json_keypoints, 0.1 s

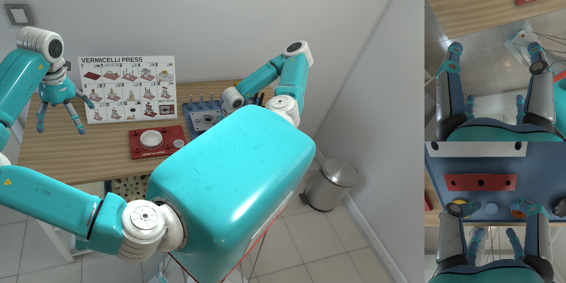R 284 -354 78, 2 -1 -100, -98 -22 -1, 65, tips 0 -40 123, 39 0 123, 0 39 123, -39 0 123. L 449 206 409, 0 0 -100, 0 -100 0, 126, tips 0 73 123, 73 0 123, 0 -73 123, -73 0 123. Base. Camera -186 401 973, 39 -56 -73, -73 -67 12
{"right": {"points": [282.3, -352.7, 197.6, 325.7, -344.4, 78.1, 242.6, -363.2, 77.0], "thumb": [0.0, -39.5, 123.1], "index": [39.5, 0.0, 123.1], "middle": [0.0, 39.1, 123.0], "ring": [-39.0, 0.0, 122.7]}, "left": {"points": [448.9, 206.5, 529.4, 448.6, 133.4, 409.5, 448.6, 279.5, 409.4], "thumb": [0.0, 72.7, 123.1], "index": [72.8, 0.0, 123.1], "middle": [0.0, -72.8, 123.1], "ring": [-72.8, 0.0, 123.1]}, "base": [0.0, 0.0, 0.000]}

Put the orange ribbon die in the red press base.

{"right": {"points": [253.1, -387.3, 190.4, 296.2, -379.2, 70.8, 213.1, -398.0, 69.9], "thumb": [0.0, -39.2, 123.1], "index": [40.0, 0.0, 123.1], "middle": [0.0, 38.9, 123.1], "ring": [-39.3, 0.0, 122.8]}, "left": {"points": [448.4, 206.6, 529.6, 448.3, 133.5, 409.6, 448.3, 279.6, 409.6]}, "base": [0.2, 0.0, 0.000]}
